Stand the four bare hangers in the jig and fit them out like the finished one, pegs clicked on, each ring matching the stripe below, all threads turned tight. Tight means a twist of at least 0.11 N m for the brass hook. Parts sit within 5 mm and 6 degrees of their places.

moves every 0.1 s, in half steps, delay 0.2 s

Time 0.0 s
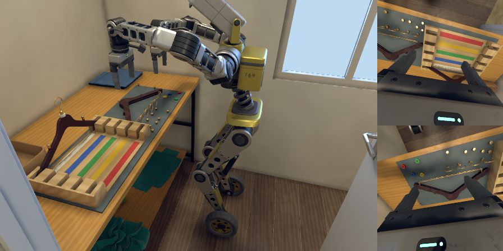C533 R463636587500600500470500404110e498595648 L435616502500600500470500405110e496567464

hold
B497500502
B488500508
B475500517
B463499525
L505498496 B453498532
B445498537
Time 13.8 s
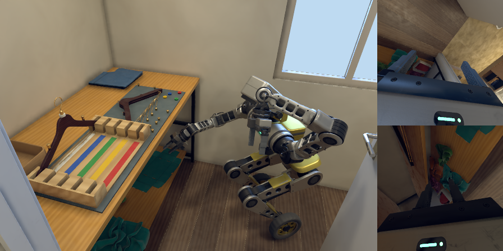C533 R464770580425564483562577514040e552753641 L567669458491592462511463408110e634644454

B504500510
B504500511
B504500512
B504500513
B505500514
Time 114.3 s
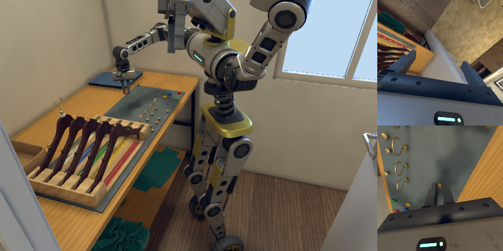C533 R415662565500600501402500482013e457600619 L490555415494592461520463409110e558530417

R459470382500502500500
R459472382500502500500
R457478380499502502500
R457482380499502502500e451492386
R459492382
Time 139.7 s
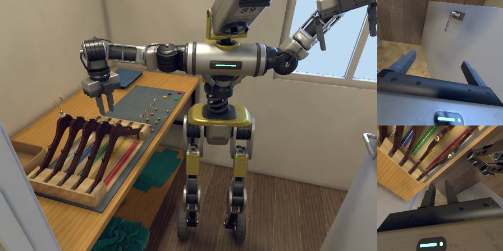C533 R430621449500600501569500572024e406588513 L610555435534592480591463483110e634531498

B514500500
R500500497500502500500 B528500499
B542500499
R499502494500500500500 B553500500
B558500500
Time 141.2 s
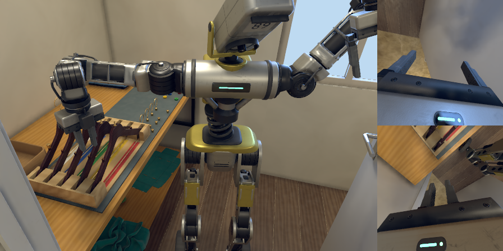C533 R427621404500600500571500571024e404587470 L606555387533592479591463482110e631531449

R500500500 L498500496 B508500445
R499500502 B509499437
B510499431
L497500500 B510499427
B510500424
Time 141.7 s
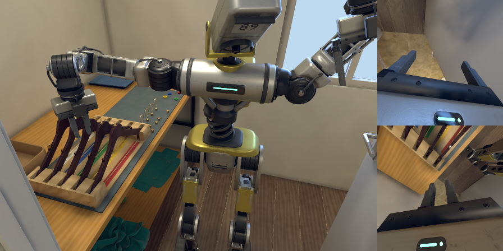C533 R414621425500600500584500553024e407587494 L586555368528592472585463462110e624530424

R500500503 B510500424
B510499426
R500500500 B509499431
B508499438
B507500446
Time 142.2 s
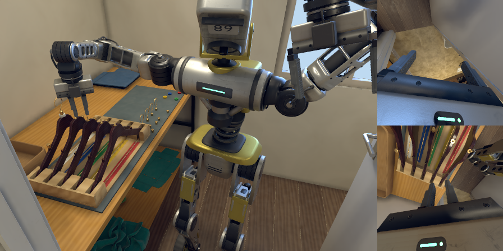C533 R407621453500600500595500530024e418587523 L558555354520592466572463442110e607530396

R501500498 L503500500 B505500456
B504500467
B503500480
L502500501 B501500492
R500500497 L503500500 B500500498
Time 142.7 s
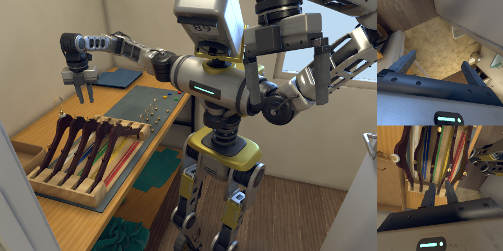C533 R405621471500600500599500513024e427587537 L537555348514592463561463430110e595530383

B500500498
B501500496
B501500494
B501500493
B501500491
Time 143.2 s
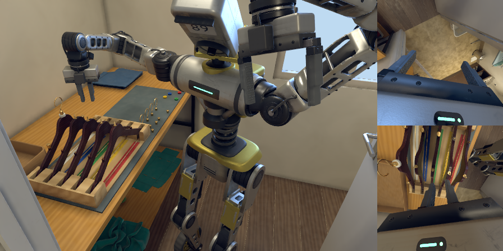C533 R405621472500600500599500512024e428587538 L536555348513592463560463429110e594531382

B501500489
R500500500 B502500488
B502500487
B502500486
B502500485
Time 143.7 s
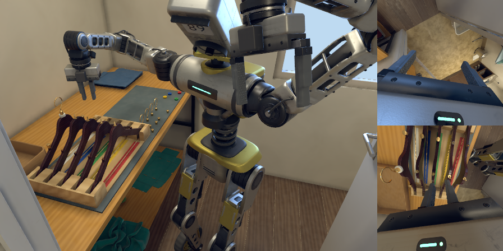C533 R406621477500600500600500508024e431587541 L531555347512592462557463427110e590531378

B502500484
B502500484
B502500483
B502500483
B502500482
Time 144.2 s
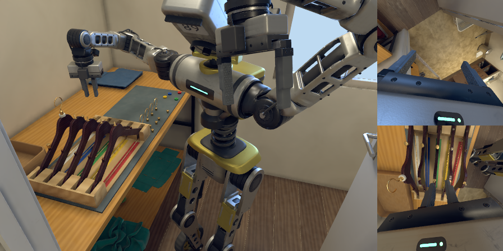C533 R406621484500600500600500502024e435587546 L523555346509592462553463424110e585531374

B502500483
B502500483
B503500483
B503500483
B502500484
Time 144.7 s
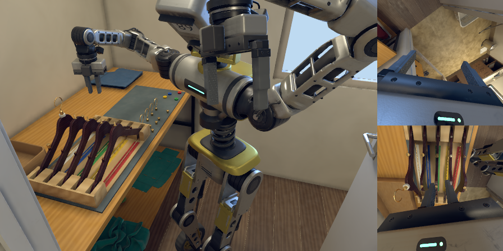C533 R408621491500600500600500495024e441587551 L515555346507592461548463420110e579530370

B501500485
L502500501 B502500486
B502500487
B502500489
B501500490
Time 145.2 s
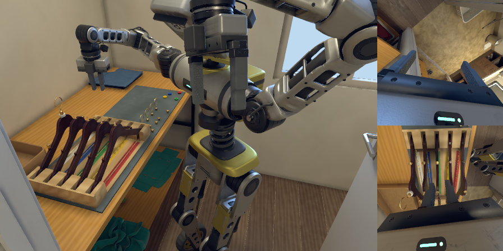C533 R409621497500600500599500490024e445587555 L509555346505592461543463418110e573531366

B501500491
B501500492
B501500494
B500500496
hold
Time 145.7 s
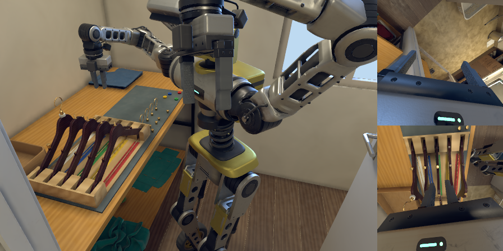C533 R410621500500600500599500486024e448587558 L505555346504592461540463416110e570531364

hold
B501500499
hold
B500500498
B500500498
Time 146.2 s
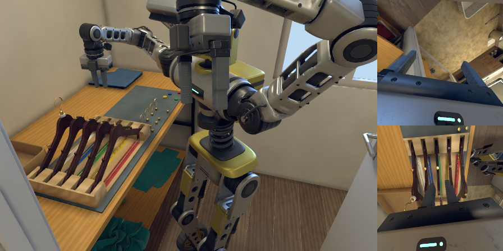C533 R410621501500600500599500486024e449587558 L504555346503592461540463416110e569531364

B500500497
B500500497
B501500496
B501500496
B501500495
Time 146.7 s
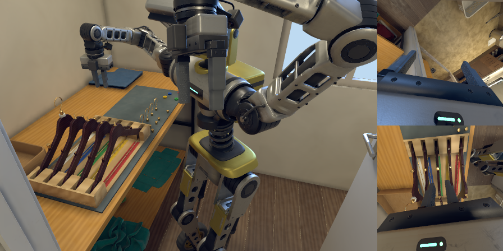C533 R411621502500600500599500485024e450587559 L503555347503592461539463416110e568531363

B500500494
B501500494
B501500494
B501500493
B501500493
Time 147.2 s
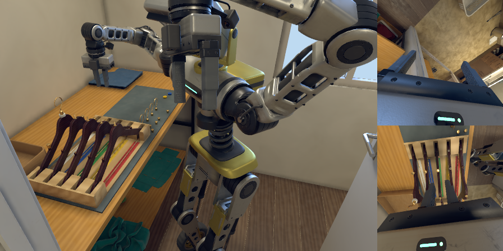C533 R411621504500600500598500483024e452587560 L500555347502592461537463415110e566531362

B501500493
B501500492
B501500491
B501500492
B501500492
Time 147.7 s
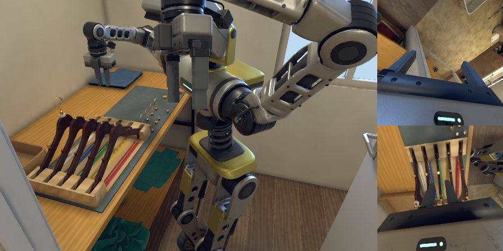C533 R412621507500600500598500480024e454587562 L496555347501592461535463414110e562531361

B501500491
B501500491
B501500491
B501500491
B501500491
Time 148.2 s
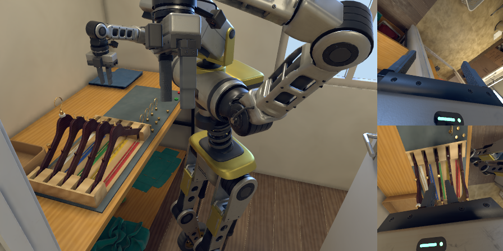C533 R414621511500600500597500476024e457587564 L492555348500592461532463413110e559531359

B501500491
B501500491
B501500492
B502500492
B502500492
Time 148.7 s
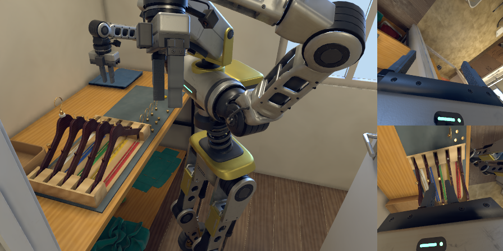C533 R415621514500600500596500473024e461587566 L489555349498592461529463412110e555531358

B501500492
B500500492
B501500492
B501500493
B501500494
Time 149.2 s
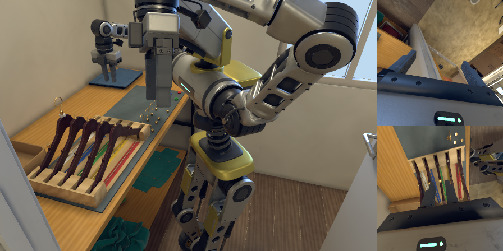C533 R417621517500600500595500470024e464587567 L485555350497592461526463411110e552531357

B501500494
B501500494
B501500494
B500500495
B500500496
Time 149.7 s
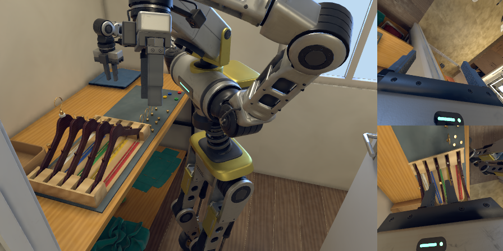C533 R418621519500600500595500468024e466587568 L482555350496592461524463410110e549531356

B500500496
B501500497
B501500497
hold
B500500499
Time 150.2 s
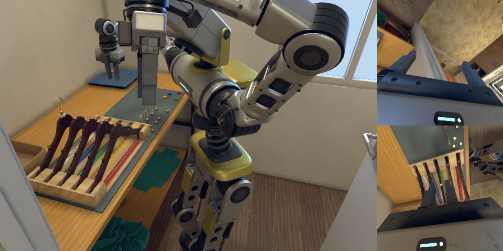C533 R419621520500600500594500467024e467587569 L480555351496592461523463410110e548531355

hold
B500500498
B501500489
B503500475
B505499461
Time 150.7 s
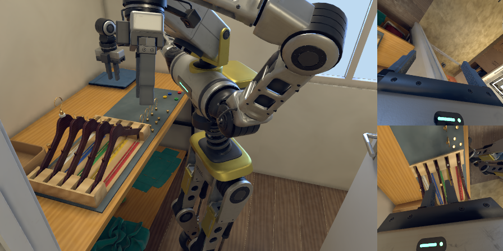C533 R419621522500600500594500465024e469587570 L479555351495592461522463410110e546531355

R500500503 L497500500 B507499448
B508500438
L499500502 B509500432
B510499429
L499500502 B510499429
